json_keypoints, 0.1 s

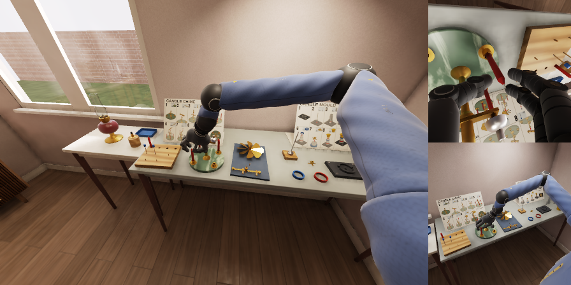R 756 23 917, 48 26 -84, 20 90 40, 23, tips 0 -24 176, 15 23 178, -15 21 178. Base. Head -7 34. Camera 144 -15 1375, 82 -10 -57, -12 -99 0
{"arm": {"points": [698.3, -8.9, 1017.9, 751.2, 3.2, 908.7, 759.9, 42.2, 925.9], "thumb": [0.0, -24.1, 176.4], "index": [15.2, 22.9, 178.2], "middle": [-15.2, 20.8, 177.7]}, "base": [0.0, 0.0, 0.000], "head": [-0.125, 0.600]}

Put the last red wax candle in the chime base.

{"arm": {"points": [697.6, -8.7, 1028.5, 750.4, 3.0, 919.1, 759.3, 42.8, 936.7], "thumb": [0.0, -24.6, 177.0], "index": [15.2, 22.9, 178.3], "middle": [-15.2, 21.4, 177.9]}}
